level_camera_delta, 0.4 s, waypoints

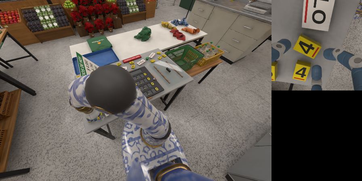R -260 628 189, 1 100 -1, 19 -1 -98, 48, tips 0 -54 147, 18 11 147, -18 10 147. Base. Camera 671, 0 84 55, 100 0 0

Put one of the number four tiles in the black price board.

R501522498500501501499t500500500i500500500m500500500 B500500500
